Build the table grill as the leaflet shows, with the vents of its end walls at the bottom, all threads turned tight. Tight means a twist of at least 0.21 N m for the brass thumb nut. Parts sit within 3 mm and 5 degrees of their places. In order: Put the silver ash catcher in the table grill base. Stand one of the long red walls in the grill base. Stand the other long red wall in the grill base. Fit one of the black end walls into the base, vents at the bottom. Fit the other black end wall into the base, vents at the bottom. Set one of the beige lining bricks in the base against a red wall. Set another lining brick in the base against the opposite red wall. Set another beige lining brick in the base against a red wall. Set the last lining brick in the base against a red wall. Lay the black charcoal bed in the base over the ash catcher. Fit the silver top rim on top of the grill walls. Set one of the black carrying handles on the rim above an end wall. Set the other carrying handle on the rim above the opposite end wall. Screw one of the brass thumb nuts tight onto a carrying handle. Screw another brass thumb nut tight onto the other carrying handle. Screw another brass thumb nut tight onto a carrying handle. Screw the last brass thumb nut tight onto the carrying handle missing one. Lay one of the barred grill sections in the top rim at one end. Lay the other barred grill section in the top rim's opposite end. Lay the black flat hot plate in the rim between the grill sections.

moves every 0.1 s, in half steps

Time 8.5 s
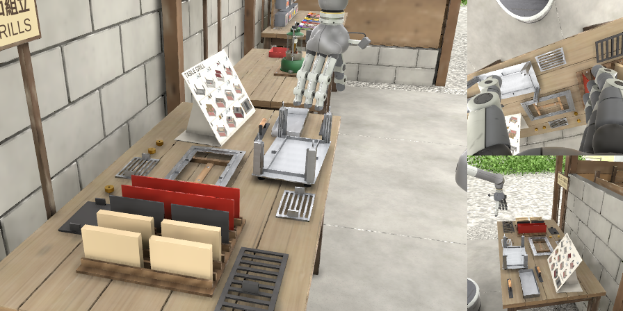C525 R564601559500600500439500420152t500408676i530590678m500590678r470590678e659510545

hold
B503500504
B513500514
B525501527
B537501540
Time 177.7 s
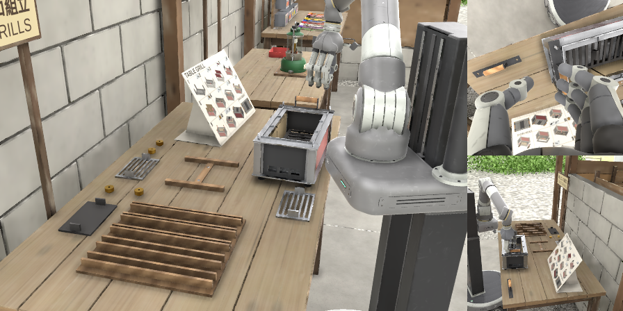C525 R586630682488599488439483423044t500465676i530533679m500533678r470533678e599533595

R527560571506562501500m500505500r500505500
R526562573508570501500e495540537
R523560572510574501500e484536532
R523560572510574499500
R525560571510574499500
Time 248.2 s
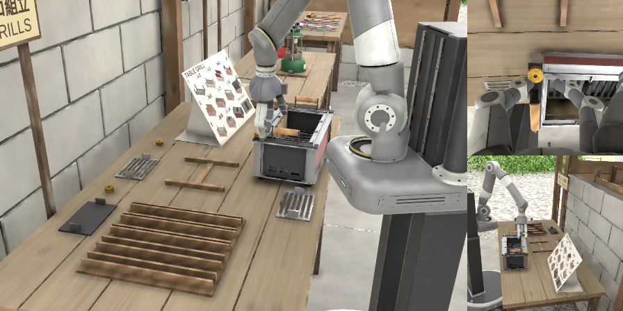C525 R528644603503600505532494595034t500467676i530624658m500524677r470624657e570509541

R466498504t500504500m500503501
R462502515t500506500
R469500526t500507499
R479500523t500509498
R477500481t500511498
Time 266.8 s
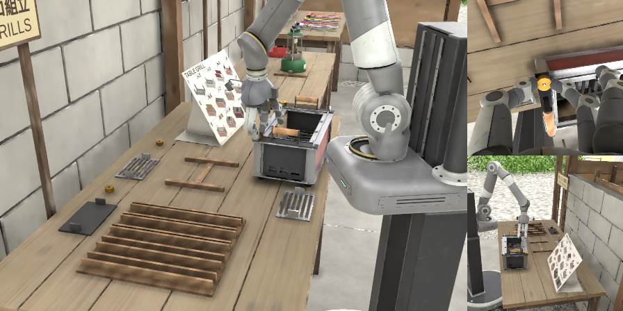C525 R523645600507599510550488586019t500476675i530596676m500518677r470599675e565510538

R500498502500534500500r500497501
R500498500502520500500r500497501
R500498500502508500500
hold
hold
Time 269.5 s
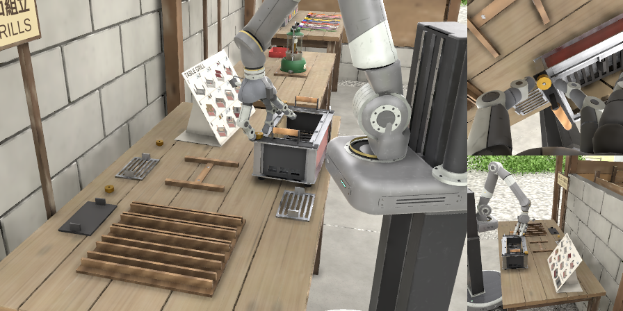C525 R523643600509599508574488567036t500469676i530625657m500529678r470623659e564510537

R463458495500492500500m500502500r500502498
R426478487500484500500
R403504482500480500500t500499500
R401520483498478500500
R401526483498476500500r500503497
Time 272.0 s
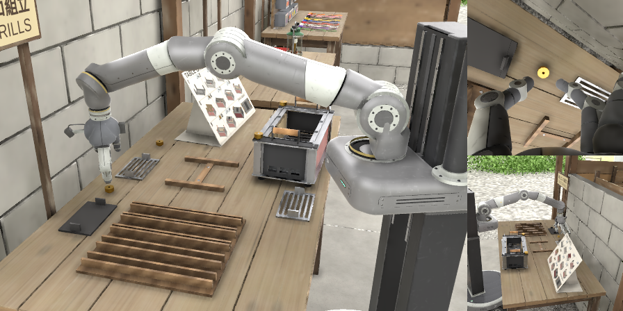C525 R410669580500600507481493598040t500467676i530625657m500530678r470622659e500573545

hold
hold
R500518500500498500500
R500534500500496500500
R500546502500496502500
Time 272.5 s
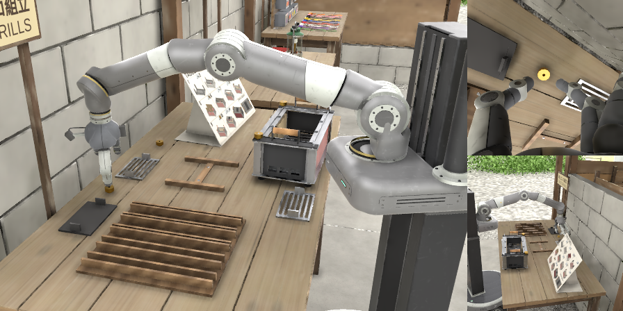C525 R410673579500600507479493598040t500467676i530625657m500530678r470622659e500575545

R500546502500496502500
R502538500500496500500
R500526498
R500514500
hold
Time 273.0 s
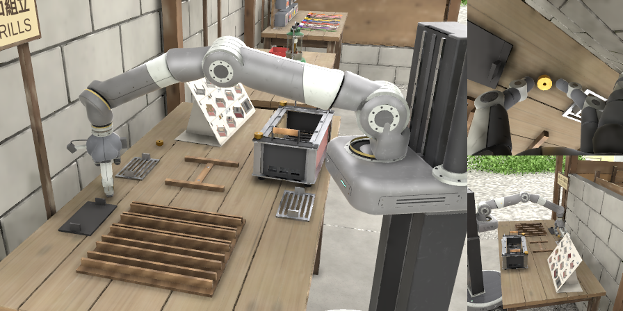C525 R410681579499600507477493597039t500468675i530625657m500530678r470622659e499578545

hold
Rt500507501m500491500r500502498
Rt500511501m500488500
Rt500511500m500487500
Rt500506500m500494500r500503497
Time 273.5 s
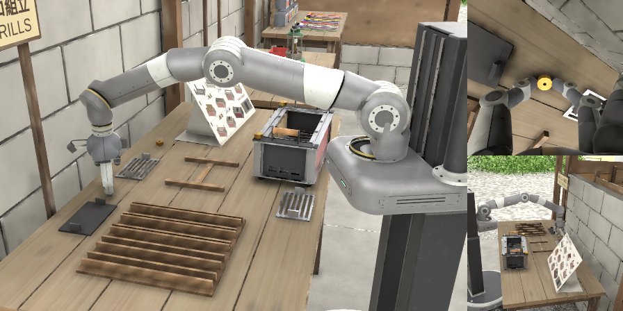C525 R410681579499600506477494597023t500474676i530625657m500521679r470621660e499578545

Rt500502499m500498499
Rt500512496i500498502m500482493r500501499
Rt500522491i500495505m500467484r500498502
Rt500530486i500491507m500458476r500495504
Ri500492507r500493506
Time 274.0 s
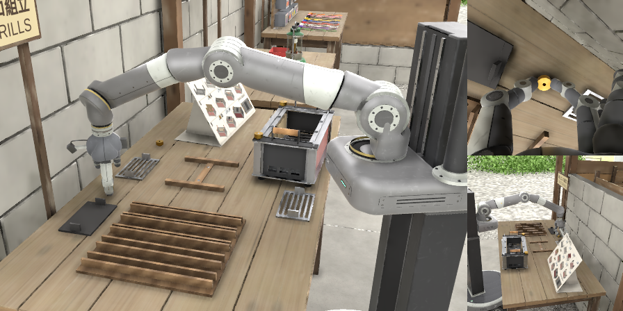C525 R410681579499600506477493597019t500476675i530617663m500519678r470617664e499579545

Ri500492506m500459476r500492506
Ri500492506m500458476r500493505
Ri500492505
Ri500493505r500499501
R502492502i500494504
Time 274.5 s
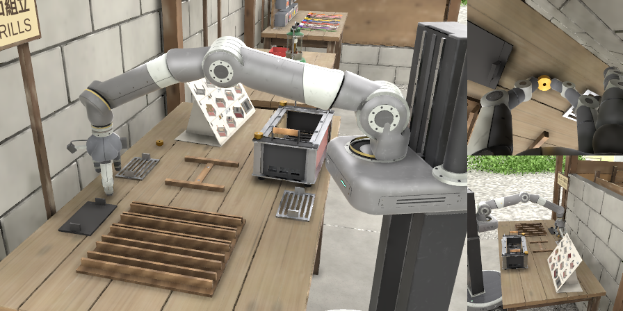C525 R410681579499600507477493597018t500477675i530607671m500519678r470607671e499579545

R502476502
R514456496i500500499
R535444489i500501499
R554442483i500499500e537402487
R564450482i500495503e543404486
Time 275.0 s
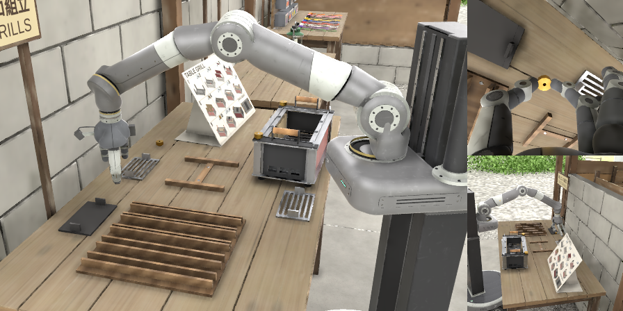C525 R419669577498600507477493597018t500477675i530604672m500519678r470608670e504563543

R557470485
R541498487
R525512493
hold
hold
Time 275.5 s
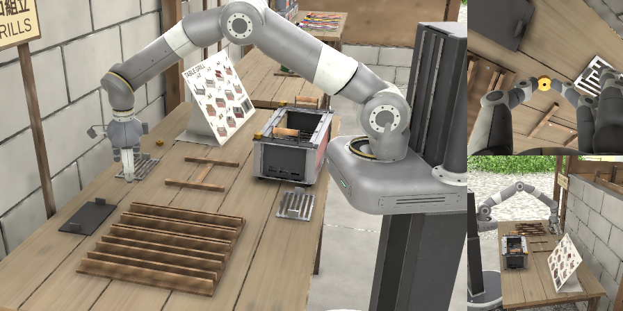C525 R427668575498600507477493597018t500477675i530600675m500519678r470608670e510552540

hold
hold
B496500502
B484500507
B469500515
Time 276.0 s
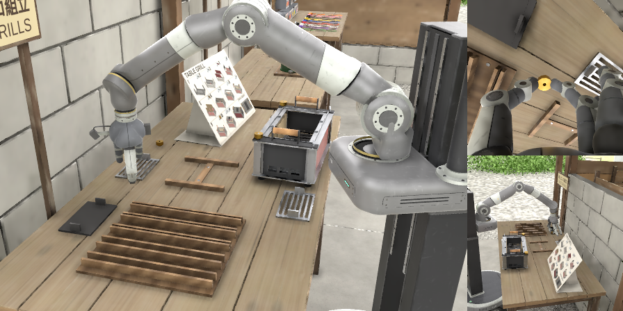C525 R431668574499600507476493597018t500477675i530600675m500519678r470608670e512552541

B456499523
R504496498 B449498527
B448498526
B452499522
B463499516
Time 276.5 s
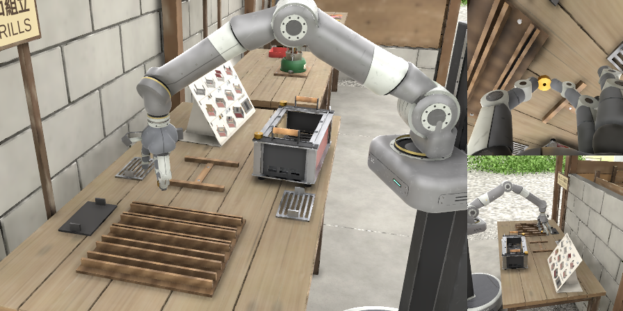C525 R455667563498600507468493594018t500477675i530600675m500519678r470608670e538552536

B478499511
R496502499
hold
hold
hold
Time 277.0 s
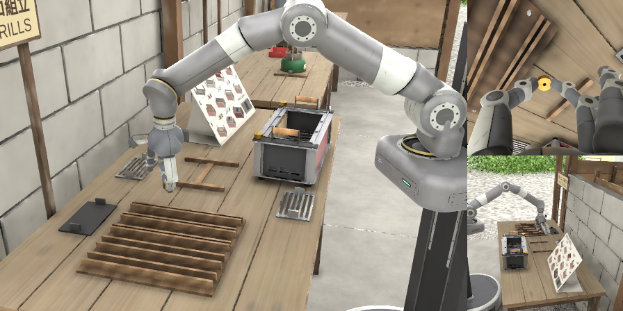C525 R457668560498600507466493594018t500477675i530600675m500519678r470608670e543552535

hold
hold
hold
hold
hold
R502474502500494500500
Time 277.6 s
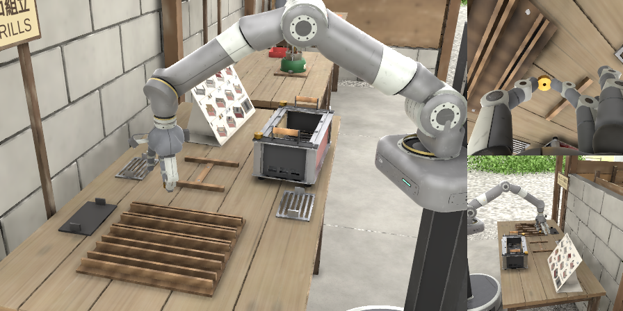C525 R457668561498600507466493594018t500477675i530600675m500519678r470608670e543552536

R509444507500486500500
R529418520500476500500
R549408536500466500500
R570414556500460500500
R587432567500456498500
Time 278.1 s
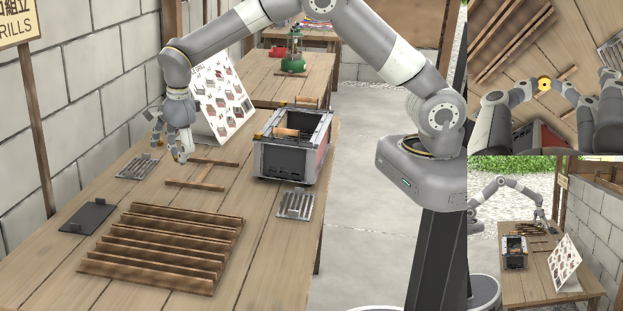C525 R467647569495600506444492582018t500477675i530600675m500519678r470608670e556536540

R596452574500452498500
R601466578500450498500
R603476577500448498500
R603484579500446498500
R603488579500444498500
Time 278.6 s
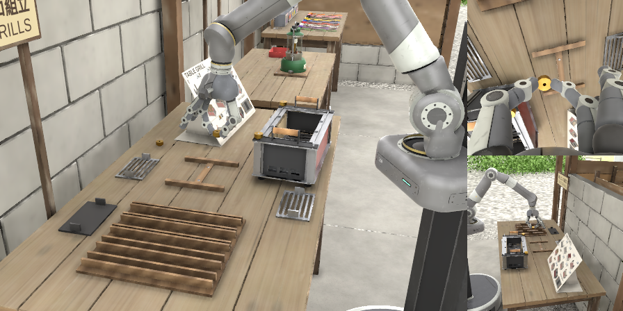C525 R495638590493600504411492545018t500477675i530600675m500519678r470608670e577521551

R603490579500444498500
R601490578500444498500
R601492576500442498500
R601492578500442498500
R601492578500442498500
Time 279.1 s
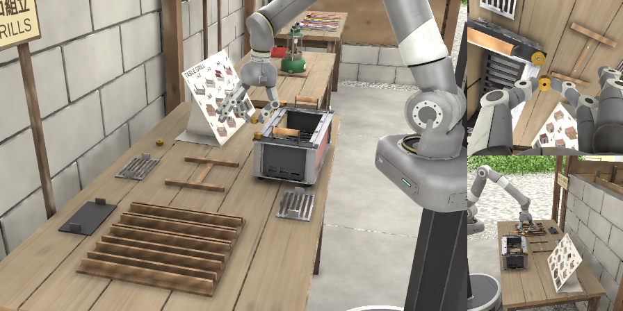C525 R523636612492600500401492492018t500477675i530600675m500519678r470608670e593515559

R601490580500442498500
R603490577500442498500
R601492578500442498500
R601492580500444498500
R603492579500446498500
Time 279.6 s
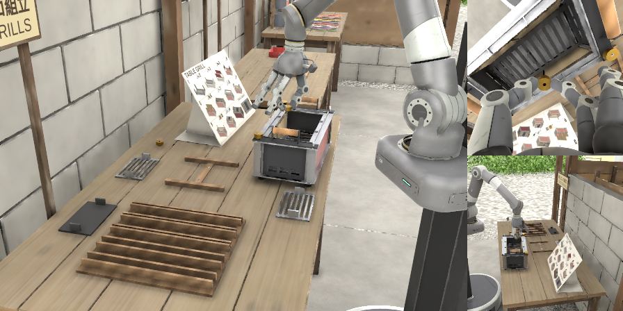C525 R551633634494600495420493441018t500477675i530600675m500519678r470608670e603515566

R603490579500448500500
R603490579502452500500
R601492580502456498500
R599494576500458498500
R594500573500462500500
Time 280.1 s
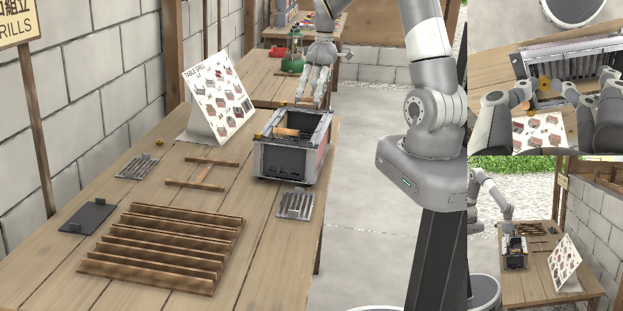C525 R579631656497600493454492412018t500477675i530600675m500519678r470608670e611518577

R572512555502474500500
R545522535502484500500e518514530
R518516514502490498500
R506506503
Rt500528488m500457475
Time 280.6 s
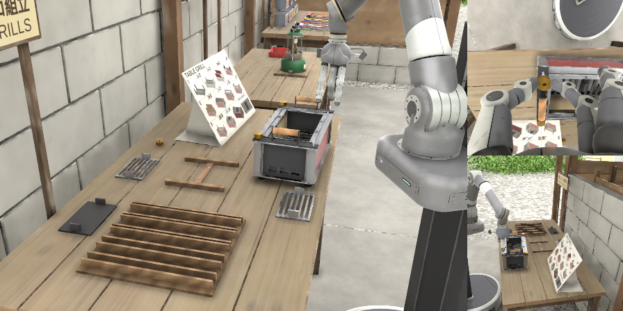C525 R591635664498600493468493406018t500477675i530600675m500519678r470608670e615521584

hold
hold
hold
R498514500
R496528501
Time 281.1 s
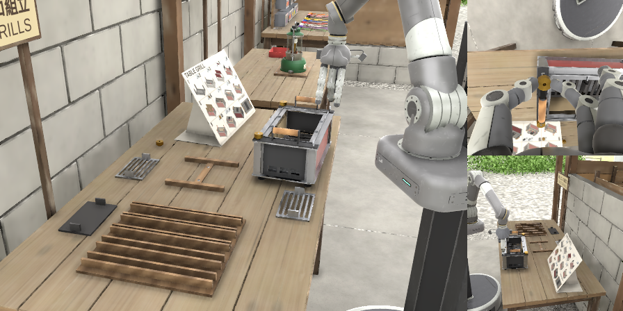C525 R591637664498600493468493406018t500477675i530600675m500519678r470608670e614521584

R496534501
R498528500
R500516500500500502500
hold
hold
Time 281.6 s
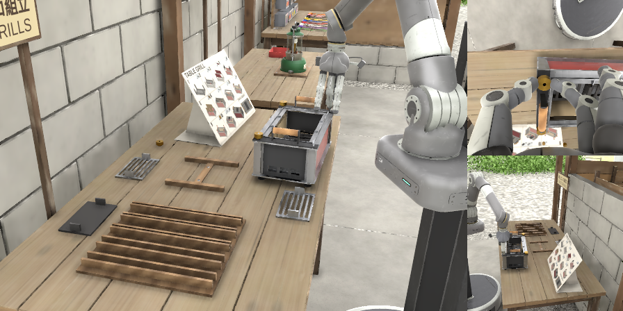C525 R590642664498600493468493406018t500477675i530600675m500519678r470608670e614523587

hold
R500508500t500514495m500477490
R500516500t500499500m500499500
R500512500t500499500m500501500
Rt500498500m500502500
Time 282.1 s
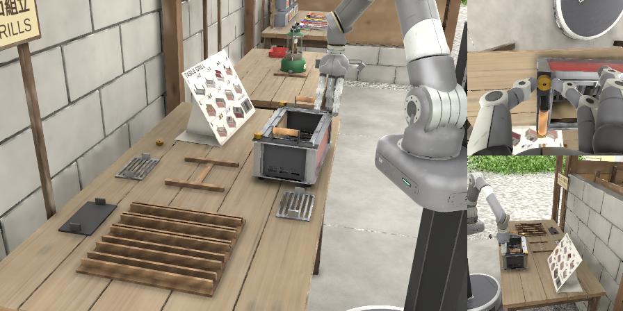C525 R590644665498600493468493406023t500474676i530600675m500521678r470608670e614524588

R500502500t500497500m500503500
R500502500t500495500i500507496m500506500r500505497
R511500494502500500500t500495500i500514491m500506500r500509494
R526500495t500499500i500514491r500511491
R530500512i500513491r500510492
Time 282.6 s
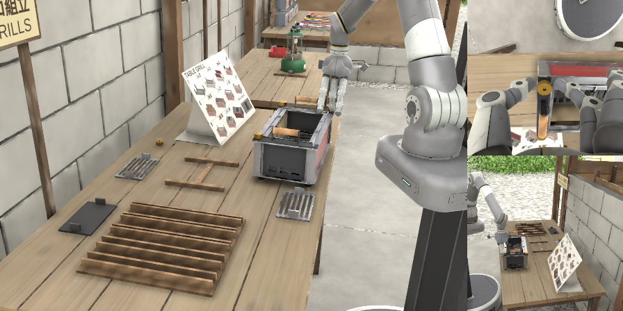C525 R594644664498600494468494405034t500470676i530613667m500527678r470617663e615523587

R524500531t500501500i500512490r500509493
R501500522i500509492
R478500501m500498499r500502498
R466498498i500504497m500495499r500502498
R461500511m500494498r500503497
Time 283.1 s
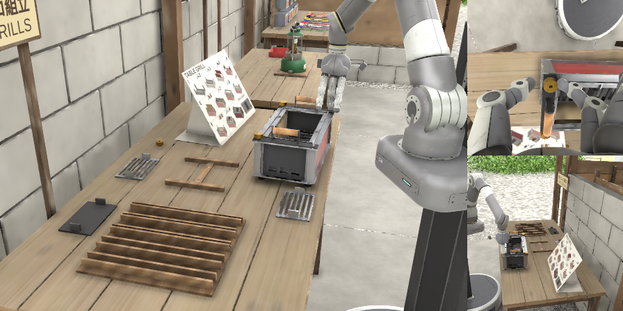C525 R591644667498600494468493405038t500471676i530625657m500532679r470622660e614525589

R471500522m500493498
R478500519500502500500m500492498
R477498477m500491498r500504496
R474498437m500492498
R494498450m500498500
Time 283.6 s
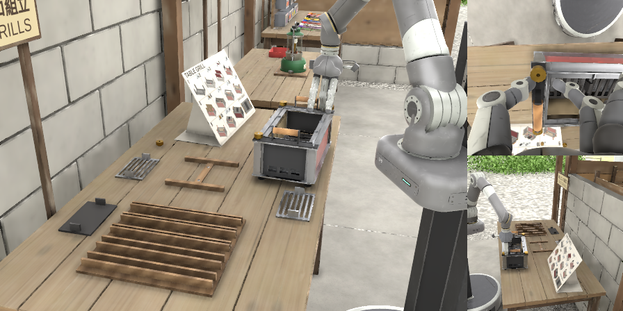C525 R584644662498600494468494406032t500468676i530625657m500524677r470622659e612524587

R519498488m500502501
R536502497m500503501
R539500487t500505499m500503501
R531500474t500507499
R521502477t500509498
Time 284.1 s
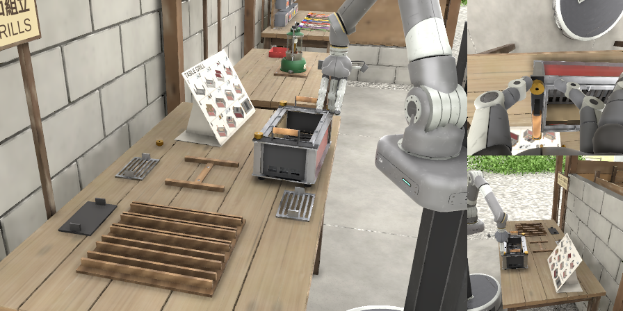C525 R592644660498600494467494406038t500465677i530625657m500527678r470622659e615521584

R523502519t500510498
R524500561t500510498
R507502552t500504500
R481502512t500499501
R466498500t500497501m500496499
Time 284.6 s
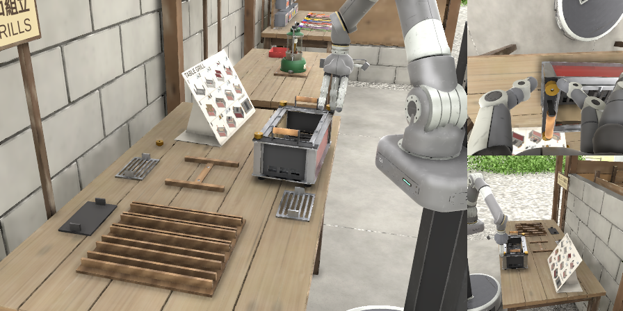C525 R593644667497600493467493406035t500473676i530625657m500532679r470622659e615525589

R461500509t500497500m500494499
R471500522
R478498519m500492498
R477500477m500491498
R476500437m500492498
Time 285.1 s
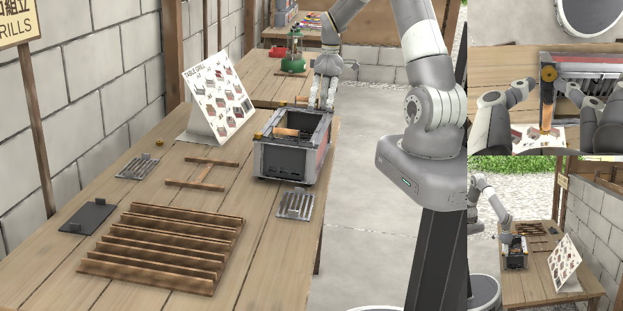C525 R585645666498600493467493406031t500471676i530625657m500525678r470622659e612526590

R494498450m500499500
R517498488m500502500
R534502498m500503501
R539500487t500505499
R531500474t500507499
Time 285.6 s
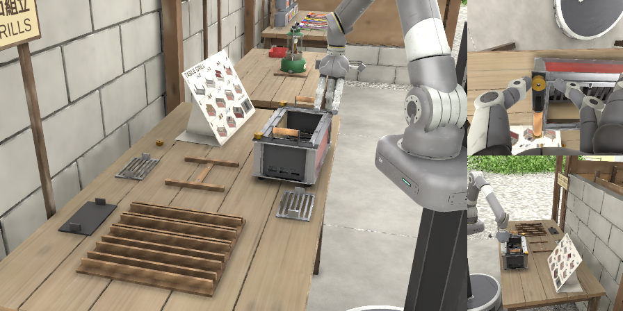C525 R591644661498600495468494406038t500465677i530625657m500526678r470622659e614522585

R523502477t500509498m500501500
R523502519t500510498
R524500561t500510498
R508500549t500504499
R483502512t500499500
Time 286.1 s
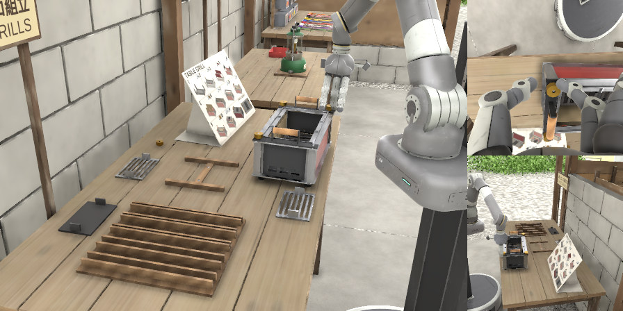C525 R595644668498600493467493406034t500474675i530625657m500531679r470622659e615525589

R466498500t500497501
R461500511m500495499
R471500522m500494499
R478500519m500492498
R477500477t500499500m500491498
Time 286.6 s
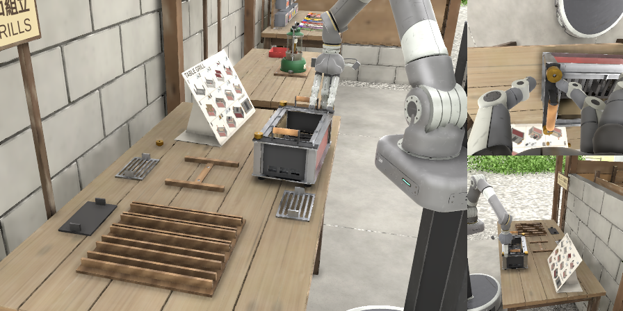C525 R587644670498600494467493406033t500471676i530625657m500528678r470622659e612527591

R476500437m500492498
R493496448m500499500
R516498486m500502501
R536502497m500503501
R541500489t500506499
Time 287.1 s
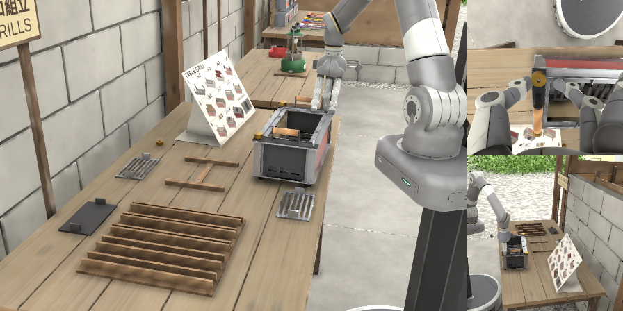C525 R589644662498600494468494405037t500465677i530625657m500526678r470622659e613522585

R531500474t500507498
R521502477t500509498m500501500
R521502520t500510498
R524500561t500510498
R509500551t500504499
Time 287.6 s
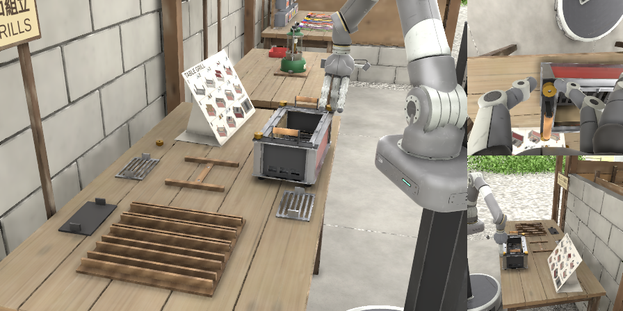C525 R596644667498600494467493406032t500474675i530625657m500530678r470622659e615524588

R483502512t500499500
R466498500t500497501
R461500509m500494499
R471500522m500493499
R478500519
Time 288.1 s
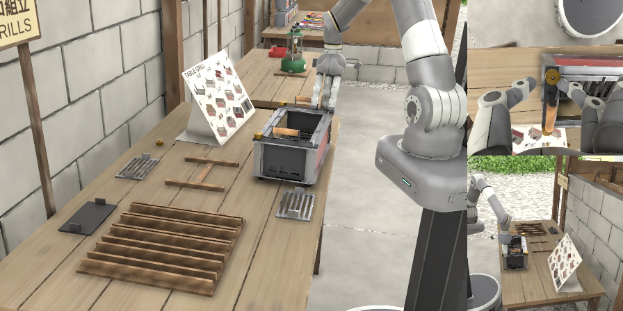C525 R588644670498600493467493406036t500472676i530625657m500531679r470622659e612526591

R477500477t500499500m500491498
R476500437
R494496450m500499500
R517498488m500503501
R536502497
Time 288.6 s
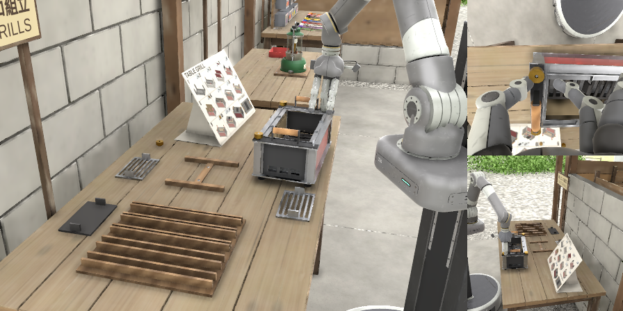C525 R586644663498600494468494405035t500467677i530625657m500526678r470622659e612523586

R541500487t500505499
R531500474t500506498
R518500471t500509498
R507502479t500510498
Rt500511498
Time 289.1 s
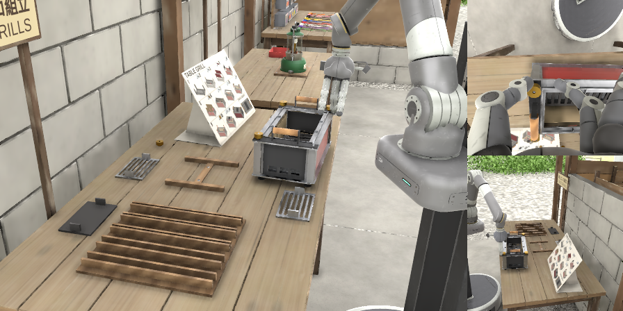C525 R593644658498600494467494406036t500467677i530625657m500527678r470622659e615520582

hold
R494500497t500510497
hold
Rt500509497
hold
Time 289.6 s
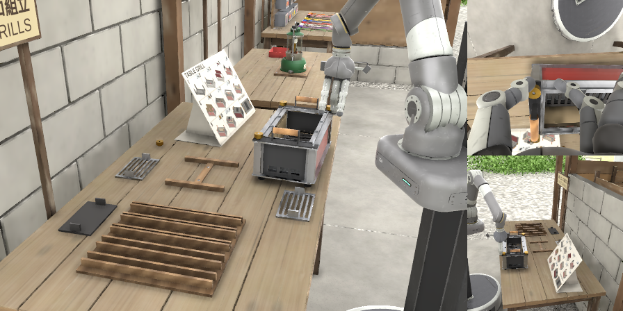C525 R594644658498600494466494406033t500470676i530625657m500527678r470622659e615520582

R497500510t500509498
R510498547
R515498569
R500500544t500501500
R481502507t500495501
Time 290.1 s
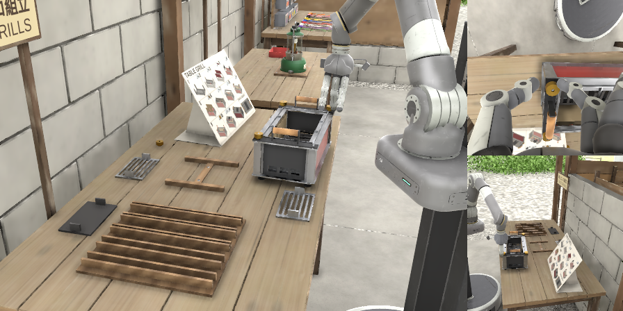C525 R594644667498600493467493406031t500478674i530625657m500532679r470622659e615525589

R464500503t500493502m500494499
R464502515m500493498
R473500524
R479498513m500492498
R478500467t500499500
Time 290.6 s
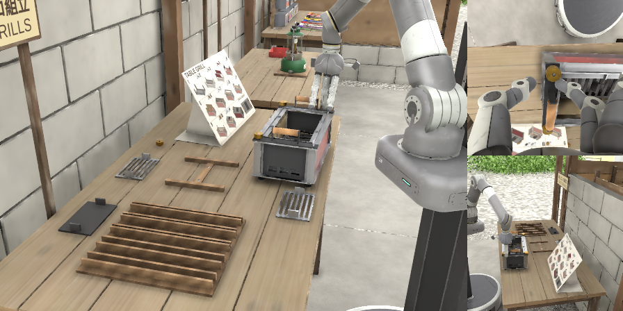C525 R586644669498600494467493406032t500471676i530625657m500527678r470622659e612527591

R478500436m500494499
R499498458m500501500
R521498493m500503501
R538502497
R538500485t500505499
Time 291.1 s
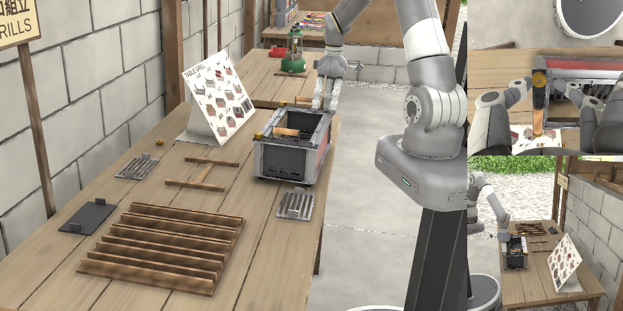C525 R589644662498600495468494405038t500465677i530625657m500526678r470622659e613522585

R529500472t500507498
R522502483t500509498
R524502529t500510498
R522500562t500509498
R504502544t500502499
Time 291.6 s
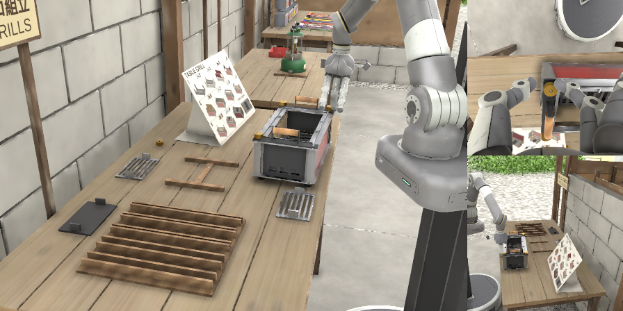C525 R595644667498600493467493406033t500474675i530625657m500530679r470622659e615524588

R479500509t500498500
R464498501t500497501
R463502513m500494499
R473502524m500493498
R479500513m500492498
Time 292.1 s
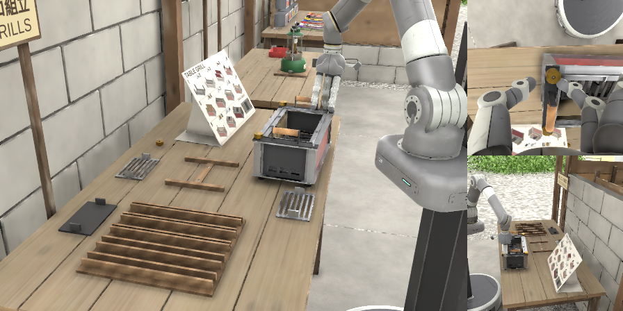C525 R588644670498600493467493406036t500471676i530625657m500531679r470622659e612526591

R476498467m500491498
R478498436
R498498456m500499500
R521500491m500503501
R536502497
